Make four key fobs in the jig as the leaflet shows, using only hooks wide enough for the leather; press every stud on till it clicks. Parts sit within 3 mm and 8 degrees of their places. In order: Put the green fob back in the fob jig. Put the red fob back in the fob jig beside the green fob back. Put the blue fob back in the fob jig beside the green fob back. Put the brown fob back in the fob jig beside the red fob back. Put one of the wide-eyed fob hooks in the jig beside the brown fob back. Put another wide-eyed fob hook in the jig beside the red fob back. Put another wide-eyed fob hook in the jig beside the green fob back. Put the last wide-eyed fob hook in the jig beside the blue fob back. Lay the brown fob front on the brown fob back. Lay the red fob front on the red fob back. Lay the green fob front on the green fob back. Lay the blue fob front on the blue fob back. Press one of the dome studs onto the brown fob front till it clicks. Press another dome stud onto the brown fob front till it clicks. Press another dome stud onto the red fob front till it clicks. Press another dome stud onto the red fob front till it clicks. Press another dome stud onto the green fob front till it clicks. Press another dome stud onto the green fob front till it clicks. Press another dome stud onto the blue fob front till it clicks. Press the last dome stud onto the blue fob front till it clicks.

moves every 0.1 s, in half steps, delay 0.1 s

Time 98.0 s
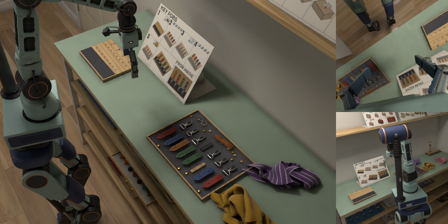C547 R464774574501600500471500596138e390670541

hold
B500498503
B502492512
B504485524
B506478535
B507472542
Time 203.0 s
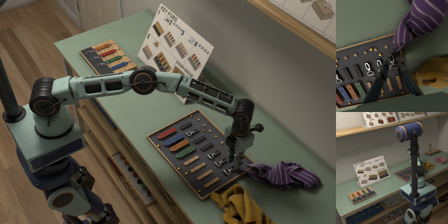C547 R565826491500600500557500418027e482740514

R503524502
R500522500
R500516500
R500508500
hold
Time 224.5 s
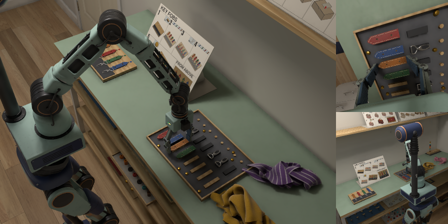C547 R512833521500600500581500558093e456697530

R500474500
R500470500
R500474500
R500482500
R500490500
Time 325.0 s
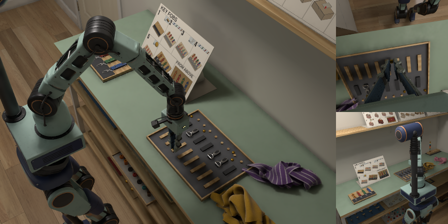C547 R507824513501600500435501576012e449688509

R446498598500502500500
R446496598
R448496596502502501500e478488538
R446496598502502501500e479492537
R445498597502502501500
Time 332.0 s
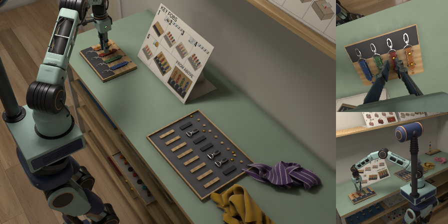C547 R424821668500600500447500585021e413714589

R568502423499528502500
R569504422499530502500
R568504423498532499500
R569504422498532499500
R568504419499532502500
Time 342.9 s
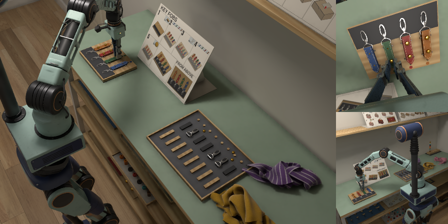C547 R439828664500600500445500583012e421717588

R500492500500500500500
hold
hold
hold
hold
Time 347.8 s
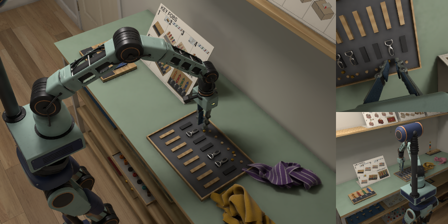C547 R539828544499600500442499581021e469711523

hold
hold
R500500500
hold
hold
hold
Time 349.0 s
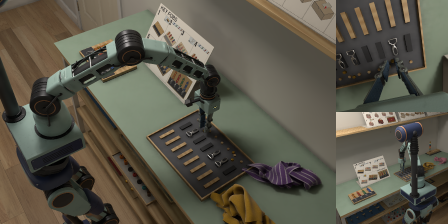C547 R540830542500600500442500581022e470712522

R500514500
R500510500
hold
R500504500
R500502500500500500486
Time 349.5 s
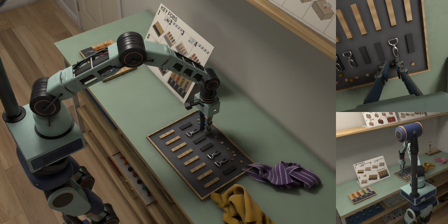C547 R540834541500600500442500581021e471714523

hold
hold
hold
hold
R499500502500500500495
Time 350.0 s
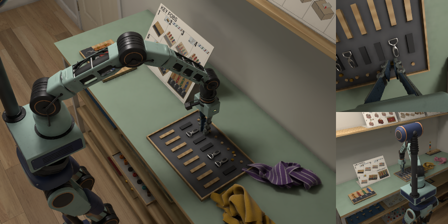C547 R540834541500600500442500581012e471714523

hold
hold
hold
R502492501
R502482501
R500470500
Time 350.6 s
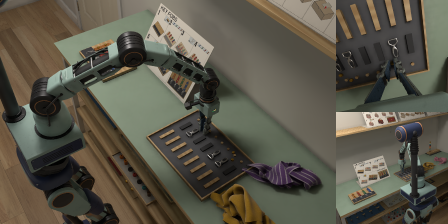C547 R540833542500600500442500581012e471714523

R501464498
R501468498
R500476500
R500486500
R500496500
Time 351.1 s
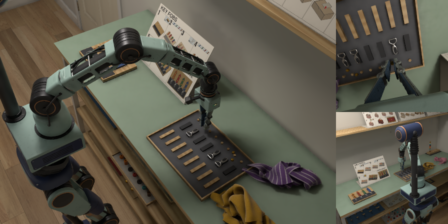C547 R540826542500600500442500581012e468710522

hold
hold
R492500507
R482500516
R466498534
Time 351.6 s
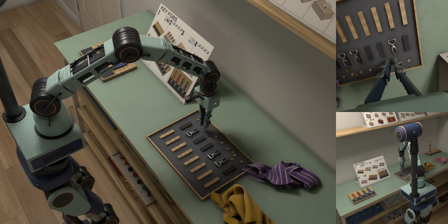C547 R539825543500600500442500582012e468709522

R452496549
R439496562
R430496570
R424496575
R425494576500502500500
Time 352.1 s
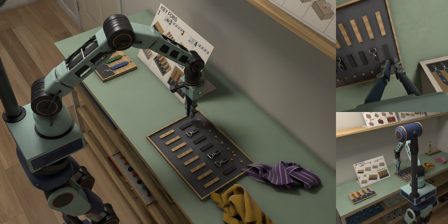C547 R524824558501600500442500581012e461702530

R425494576
R425494573
R424496575500500503500
R426496575
R426496575
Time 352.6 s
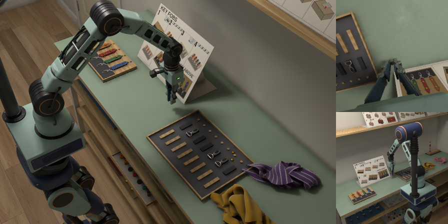C547 R504823579500600500443500582012e451695540

R424496575
R422496576
R425496576500502500500
R426496575e471498533
R426496575
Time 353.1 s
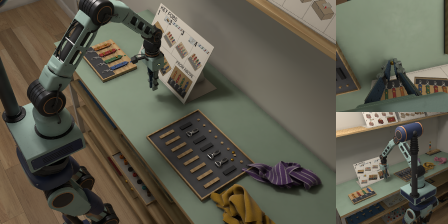C547 R483822600500600500443501582012e442693551

R426496575
R424496578
R425496576
R426496575
R425496576
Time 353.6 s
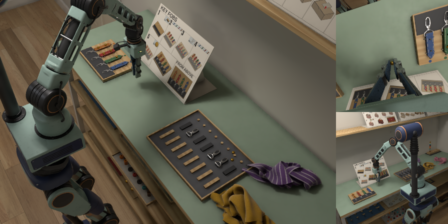C547 R463821621500600500443500582012e433694561

R424496575
R424496575
R426496575
R426498575502502501500
R429498571
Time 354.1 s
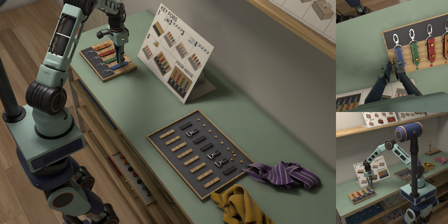C547 R443820642500600500444500583012e424698573

R437502565
R445508554
R466514534
R482514519
R494510508
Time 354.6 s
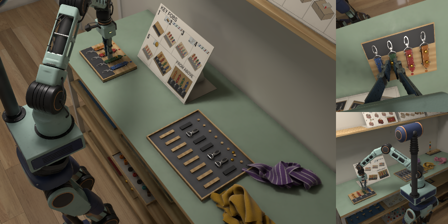C547 R429821656500600500444500583012e417705582

hold
hold
hold
R500500500498500499500
hold
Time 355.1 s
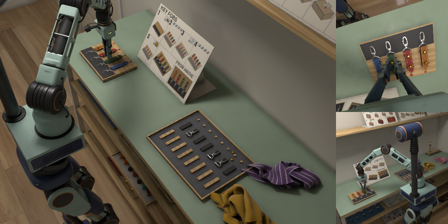C547 R429822656500600500444499583012e416706583

R500500500
hold
hold
R500506500
R500512500
R500518500
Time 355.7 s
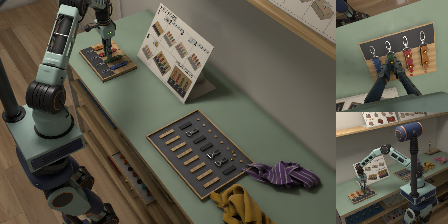C547 R429823656500600500444500583012e416707583

R500520500
R499520502
R499518502
R500514500
R501510498
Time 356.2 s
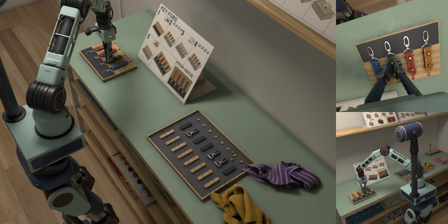C547 R428828657500600500444500583012e416709585

R501510498
R501508498
R501500498
R501494498
R501492498
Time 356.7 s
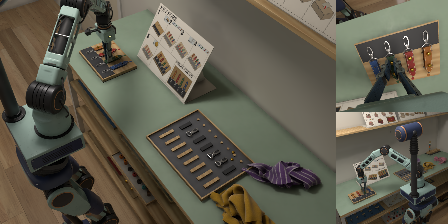C547 R428828657500600500444500583012e417709585

hold
hold
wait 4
R500504500
R500506500
R500506500
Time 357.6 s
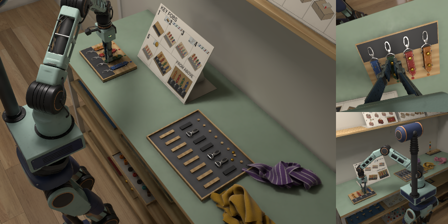C547 R428827657500600500444500583012e417709585

R500502500500500500515
R500500500500500500509
hold
hold
hold
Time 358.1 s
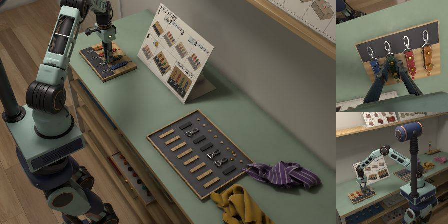C547 R429828657500600500444500583021e417709585

hold
R500490500
R502478497
R510464487
R524456476
R544470453
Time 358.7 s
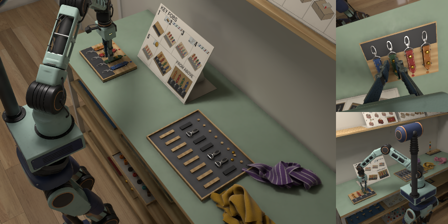C547 R430822655500600500444500583021e417706583

R562490434
R572502424
R573504420
R575504417
R574504418e540480452
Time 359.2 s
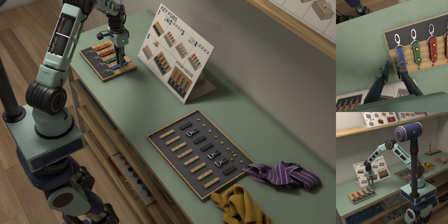C547 R447820636500600500444500583021e424697572

R574504421
R573504423
R576504419
R573504420
R574504418500500500500
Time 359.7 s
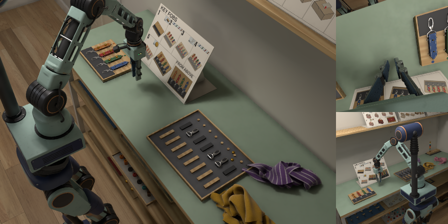C547 R467821614500600500444500583021e433693559

R574504418
R576504419
R573504423
R574504418
R573504420
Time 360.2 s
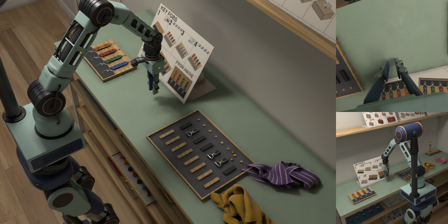C547 R487823591500600500444500583021e442692548

R574504421
R574506421
R574506421
R574504418
R573504420
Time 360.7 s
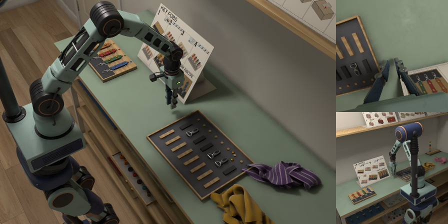C547 R507824569500600500444500583021e451695537

R576504419
R574504421
R574506421
R574506418
R573506420
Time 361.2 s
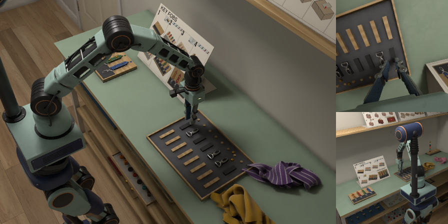C547 R527825547500600500444500583021e461701526

R574504421
R574504421
R574506421
R573506423
R573506423
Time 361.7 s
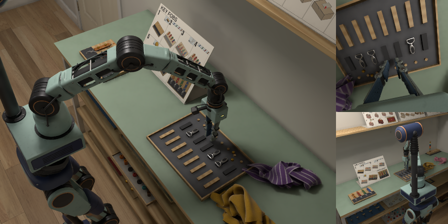C547 R547826525499600500444500583021e471713516

R573504423
R569504427
R560504440
R542504456500500497500
R524502476
